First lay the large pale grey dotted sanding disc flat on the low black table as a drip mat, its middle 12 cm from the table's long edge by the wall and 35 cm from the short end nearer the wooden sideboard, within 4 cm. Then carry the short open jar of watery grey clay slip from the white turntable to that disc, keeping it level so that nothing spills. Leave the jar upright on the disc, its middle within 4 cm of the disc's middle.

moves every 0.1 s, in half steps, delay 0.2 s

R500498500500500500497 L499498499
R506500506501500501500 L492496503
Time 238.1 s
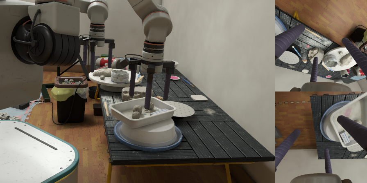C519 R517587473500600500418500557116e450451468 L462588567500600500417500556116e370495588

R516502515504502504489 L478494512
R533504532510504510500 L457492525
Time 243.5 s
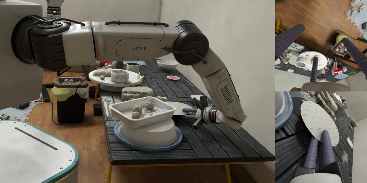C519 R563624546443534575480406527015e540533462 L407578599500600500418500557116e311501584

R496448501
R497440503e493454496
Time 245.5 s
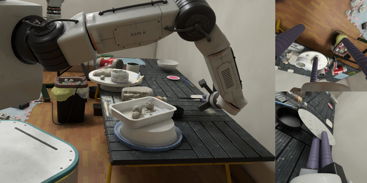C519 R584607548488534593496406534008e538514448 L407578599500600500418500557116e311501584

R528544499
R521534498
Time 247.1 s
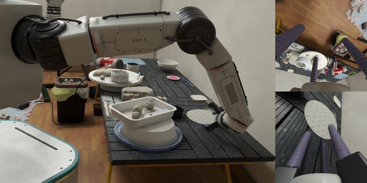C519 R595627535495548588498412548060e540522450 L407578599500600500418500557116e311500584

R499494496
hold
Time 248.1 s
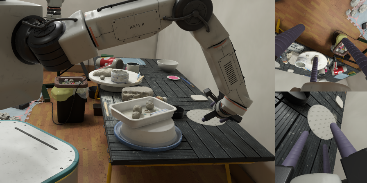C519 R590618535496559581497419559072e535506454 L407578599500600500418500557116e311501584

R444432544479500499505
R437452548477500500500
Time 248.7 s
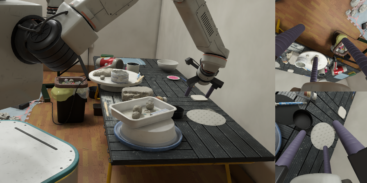C519 R571598550497576565497435576086e512480473 L407578599500600500418500557116e311500584

R418498562480500500504e415494582
R416498564480502500500e411502578
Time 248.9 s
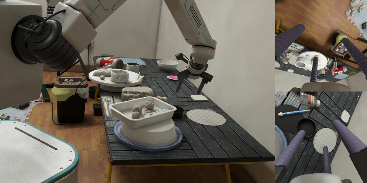C519 R562597557497581558497442581090e503477483 L407578599500600500418500557116e311501584

R416498564482502499504e408510575
R419498564482500499500e407518571
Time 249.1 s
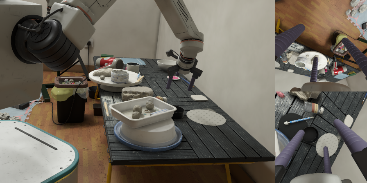C519 R553597564497585552498448585094e494476492 L407578599500600500418500557116e311500584

R419498564480500500503e422522558
R416496564480500500500e443518539
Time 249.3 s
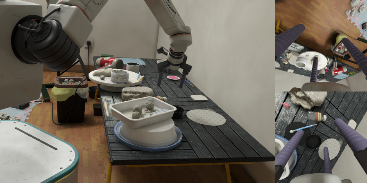C519 R544597571498589545498455589098e483476500 L407578599500600500418500557116e311500584

R423496557482500499500e462514525
R455496535e496506507
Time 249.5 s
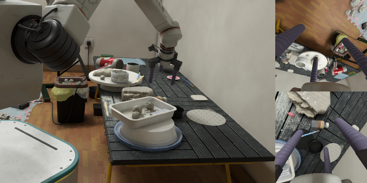C519 R535597578498592538498462592101e474478506 L407578599500600500418500557116e311500584

R486498512e525498491
Re538494481
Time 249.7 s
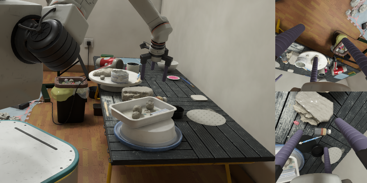C519 R526597585499595531498469595101e469480509 L407578599500600500418500557116e311500584

Re538496481
Re536496482
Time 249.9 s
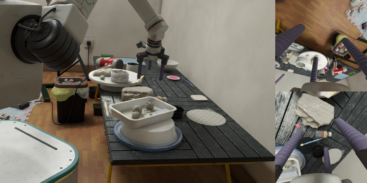C519 R524597586499595530498470595101e470479508 L407578599500600500418500557116e311500584

Re535498484
Re534500485
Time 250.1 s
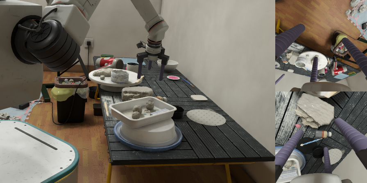C519 R524597586499595530498470595101e474478506 L407578599500600500418500557116e311501584

Re534502485
Re534502485
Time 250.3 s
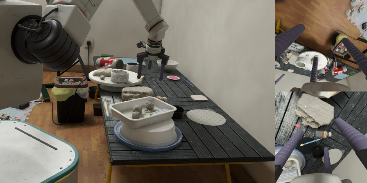C519 R524597586499595530498470595101e478477503 L407578599500600500418500557116e311501584

R496498501499500501504e529504490
R468496525492500500500e498514517
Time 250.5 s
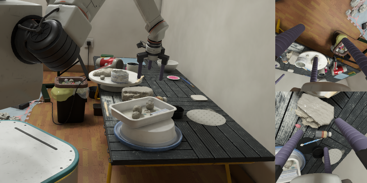C519 R524597586499595530498470595101e481477501 L407578599500600500418500557116e311501584

R436496549484502499507e456526549
R419498561480502498500
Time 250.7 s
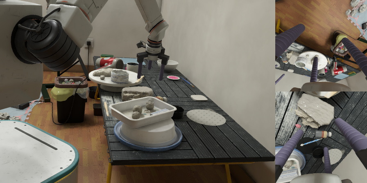C519 R524597587498595530498470595101e484477500 L407578599500600500418500557116e311500584

R415498562479500499504
R415496562480500500500e464554554
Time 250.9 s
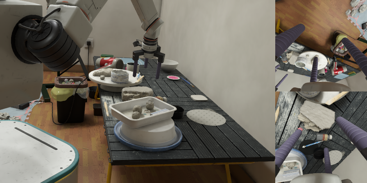C519 R517597592499597524499476597108e480479504 L407578599500600500418500557116e311500584

R418496562480500500503e492562545
R426496557483500500500e502564541
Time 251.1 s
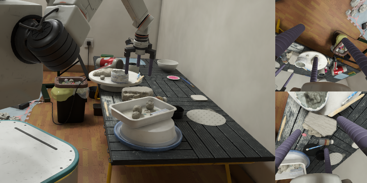C519 R508597599499599516499484599112e472484512 L407578599500600500418500557116e311500584

R437496548486502500500e502566538
R457496533492502500500e503554528
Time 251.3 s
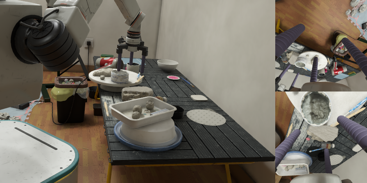C519 R499596606499600508499492600115e471490516 L407578599500600500418500557116e311500584

R472496520494500500500e503540520
R486496509e503524511
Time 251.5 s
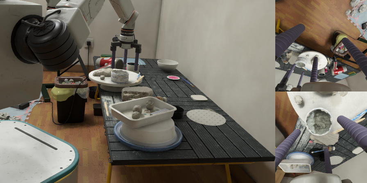C519 R492596612500600502499498600115e471497521 L407578599500600500418500557116e311500584

hold
hold
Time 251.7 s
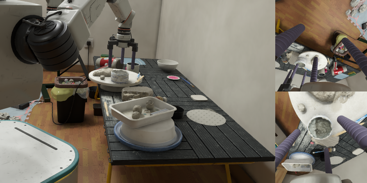C519 R488596614500600500499500600115e471501523 L407578599500600500418500557116e311500584

hold
hold
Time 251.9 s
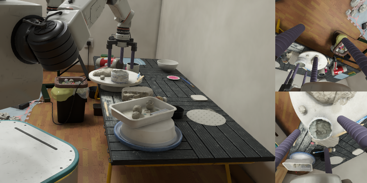C519 R488596615500600499499501600115e471501523 L407578599500600500418500557116e311501584

hold
hold
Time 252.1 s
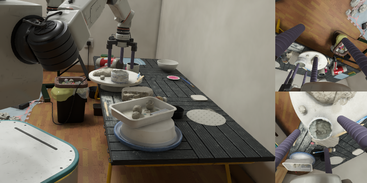C519 R488596615500600499499501600115e471501523 L407578599500600500418500557116e311501584

R501498499
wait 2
R500498497
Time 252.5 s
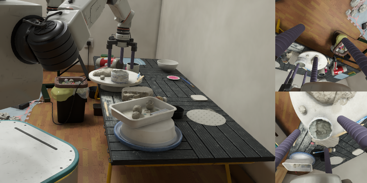C519 R488596615500600500499500600115e471501523 L407578599500600500418500557116e311501584

hold
R500502497
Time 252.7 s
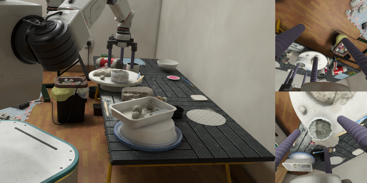C519 R488596615500600500499500600115e471501523 L407578599500600500418500557116e311501584

R500510497
R500526497e516518504
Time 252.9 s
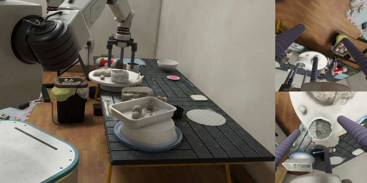C519 R488596615500600500499500600115e471501523 L407578599500600500418500557116e311501584

R501542496e520524505
R503554494e511528508
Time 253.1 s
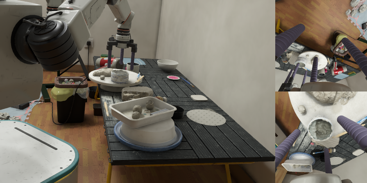C519 R488598615500600500499500600115e471502523 L407578599500600500418500557116e311501584

R500556494501500499500e504528510
R499548496501500499485
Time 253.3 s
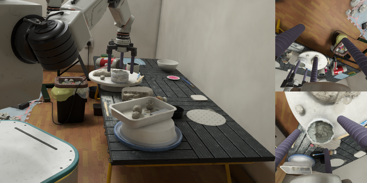C519 R488603614499600499499501600115e474504523 L407578599500600500418500557116e311500584

R500532497
R500518497
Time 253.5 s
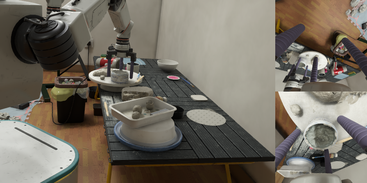C519 R488610614500600500499500600115e474506524 L407578599500600500418500557116e311500584

hold
hold
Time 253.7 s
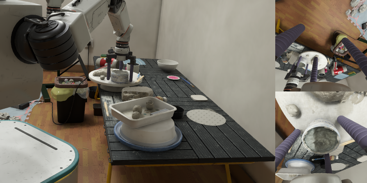C519 R488613614500600500499500600108e474508525 L407578599500600500418500557116e311500584

hold
R501498499500500500492
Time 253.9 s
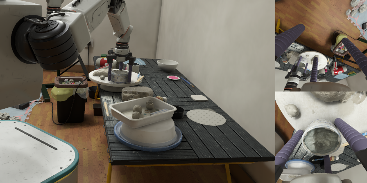C519 R488614614500600500499500600100e474508525 L407578599500600500418500557116e311500584

R500498500
hold
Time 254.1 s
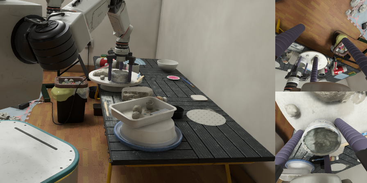C519 R488614614500600500499500600095e474508525 L407578599500600500418500557116e311500584

hold
hold
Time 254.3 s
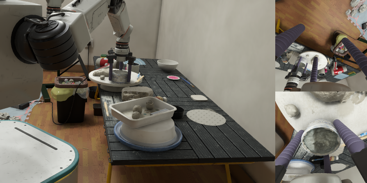C519 R488614614500600500499500600092e474509525 L407578599500600500418500557116e311500584

hold
hold
hold
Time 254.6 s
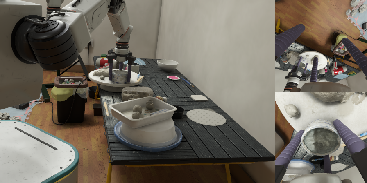C519 R488614614500600500499500600092e474509525 L407578599500600500418500557116e311500584

R499498499
Re508508500
hold
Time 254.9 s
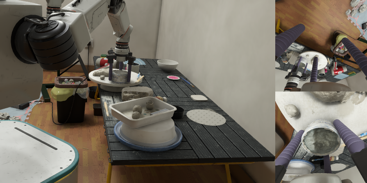C519 R488614614500600500499500600092e474509525 L407578599500600500418500557116e311500584

hold
hold
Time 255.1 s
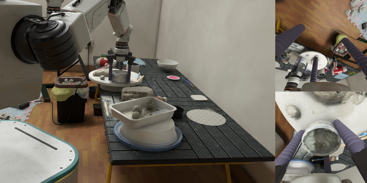C519 R488614614500600500499500600092e475509525 L407578599500600500418500557116e311500584

R499498499
hold
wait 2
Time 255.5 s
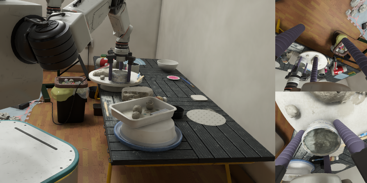C519 R488614614500600500499500600092e475509525 L407578599500600500418500557116e311500584

hold
R500498497500500500496
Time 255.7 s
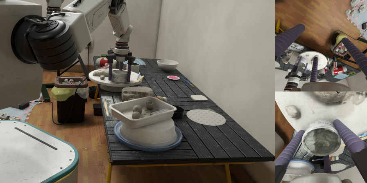C519 R488614614500600500499500600092e475509525 L407578599500600500418500557116e311500584

hold
R499498499500500500494
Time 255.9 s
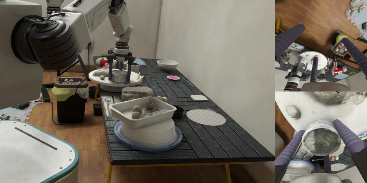C519 R488614614500600500499500600092e475509525 L407578599500600500418500557116e311500584

hold
hold
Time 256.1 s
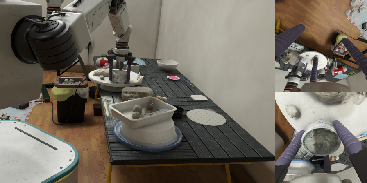C519 R488614614500600499499501600088e475509525 L407578599500600500418500557116e311500584

R501498499500500500495
hold
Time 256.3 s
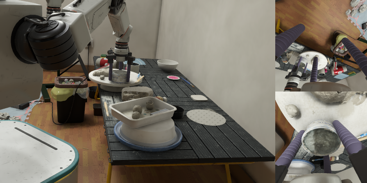C519 R487614614500600500499500600088e475509525 L407578599500600500418500557116e311500584

hold
hold
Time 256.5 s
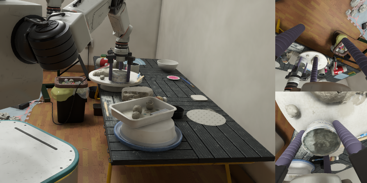C519 R488614614500600500499500600088e475509525 L407578599500600500418500557116e311500584

hold
hold
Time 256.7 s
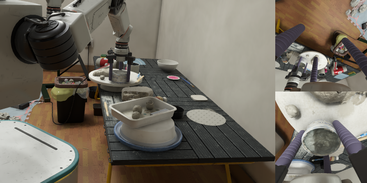C519 R488614614500600499499501600088e475509525 L407578599500600500418500557116e311500584

hold
hold
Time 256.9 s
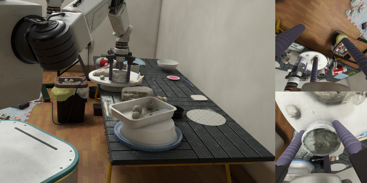C519 R488614614500600499499501600088e475509525 L407578599500600500418500557116e311500584

hold
hold
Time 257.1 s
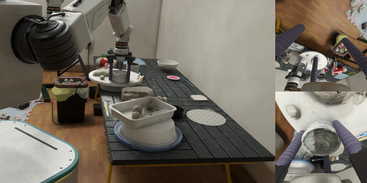C519 R488614614500600499499501600088e475509525 L407578599500600500418500557116e311500584

hold
hold
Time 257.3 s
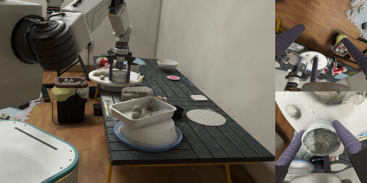C519 R488614614500600499499501600088e475509525 L407578599500600500418500557116e311500584

hold
hold
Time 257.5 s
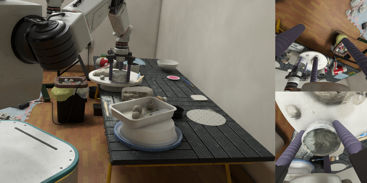C519 R488614614500600499499501600088e475509525 L407578599500600500418500557116e311500584

hold
hold
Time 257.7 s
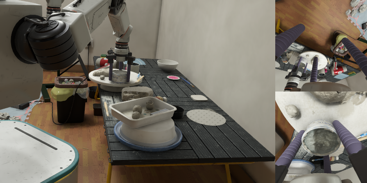C519 R488614614500600499499501600088e475509525 L407578599500600500418500557116e311500584

hold
hold
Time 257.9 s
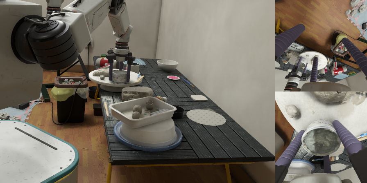C519 R488614614500600499499501600088e475509525 L407578599500600500418500557116e311500584

hold
hold
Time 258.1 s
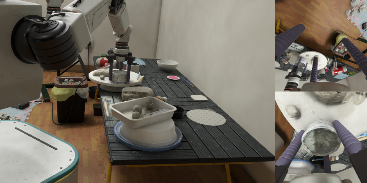C519 R488614614500600499499501600088e475509525 L407578599500600500418500557116e311500584

hold
hold
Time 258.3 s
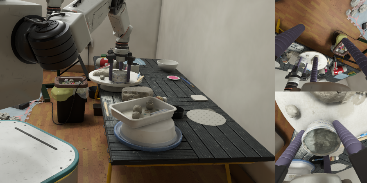C519 R488614614500600499499501600088e475509525 L407578599500600500418500557116e311500584

hold
hold
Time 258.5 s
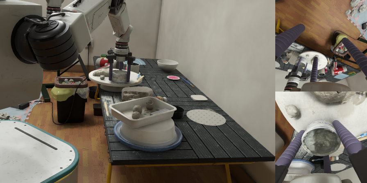C519 R488614614500600499499501600088e475509525 L407578599500600500418500557116e311500584

hold
R500496497
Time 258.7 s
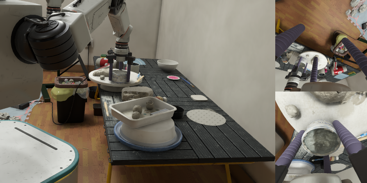C519 R488614614500600499499501600088e475509525 L407578599500600500418500557116e311500584

R500494497
R501486499
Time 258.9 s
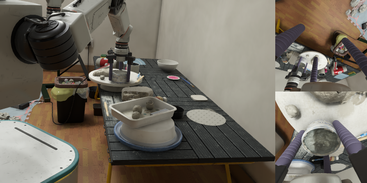C519 R488614614500600499499501600088e475509525 L407578599500600500418500557116e311500584

R500480500
R500474500
